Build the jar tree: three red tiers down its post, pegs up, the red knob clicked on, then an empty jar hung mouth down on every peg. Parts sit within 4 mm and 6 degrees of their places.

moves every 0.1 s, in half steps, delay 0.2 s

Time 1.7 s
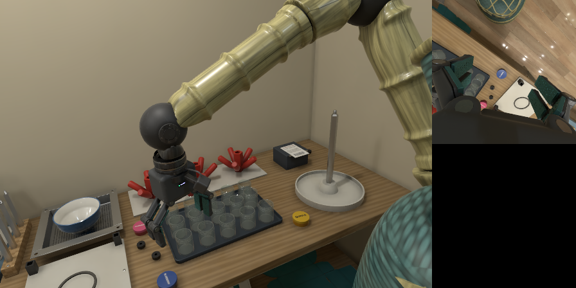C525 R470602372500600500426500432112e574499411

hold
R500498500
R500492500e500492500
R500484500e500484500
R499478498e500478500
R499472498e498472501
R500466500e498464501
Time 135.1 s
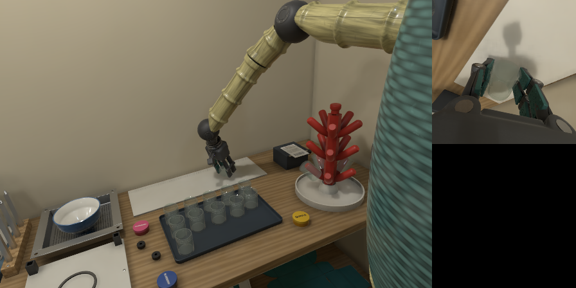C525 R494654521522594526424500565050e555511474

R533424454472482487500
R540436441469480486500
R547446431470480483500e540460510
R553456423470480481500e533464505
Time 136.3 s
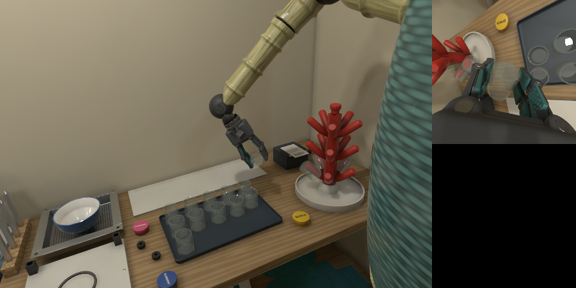C525 R526623478551585486416552512050e580488481

R575490419471482479500e510508506
R576492423471484479500e508512506
R579494426471484477500
R579498434471484477500
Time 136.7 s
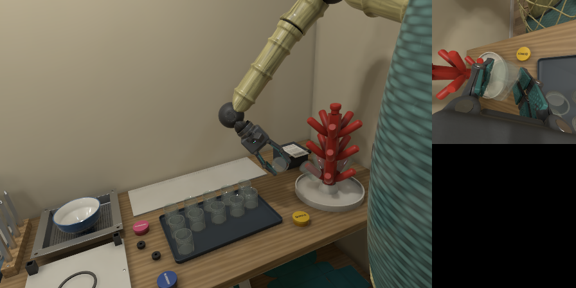C525 R543621460565573478424565489050e583488482

R580504444471484477500
R581508463471484477500
R582512481473486476500
R575518508476488480500
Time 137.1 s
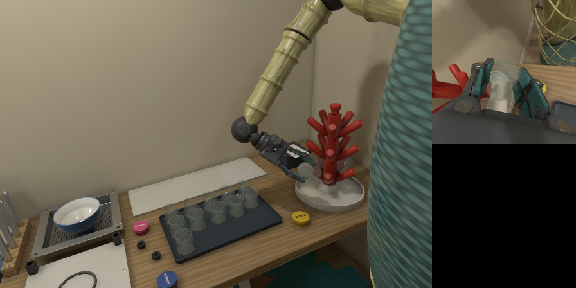C525 R560621447579555473439571465050e585492484

R563522532479490483500
R544518538484492488500e504530505
R522512527492494492500e496514501
R508504514
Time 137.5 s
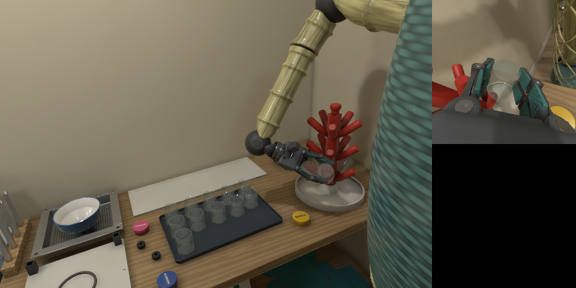C525 R576625451588538472452571448050e588501486

hold
hold
hold
R502506506
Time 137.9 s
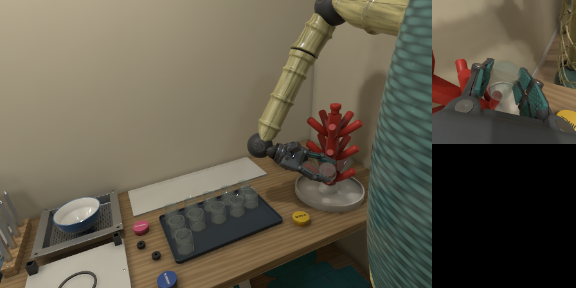C525 R578626454589536473455571446050e587503486

R506514513
R511528524
R515538533
R518542536498500501500
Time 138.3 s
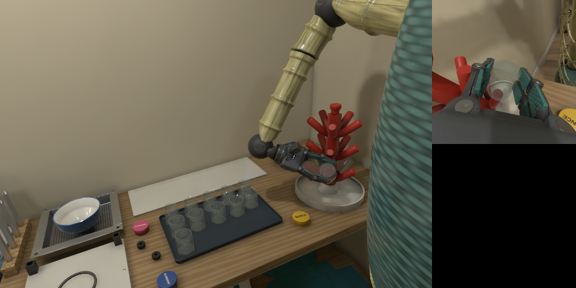C525 R579628456589536473455571446050e588504487

R515540533
R513536523
R506528515
R502518508
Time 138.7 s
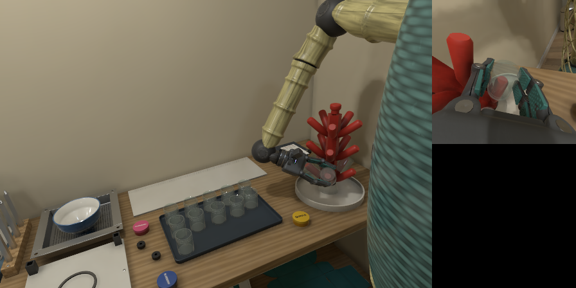C525 R582637463589535472455570445050e589511488

R501510504
R501504502
hold
hold
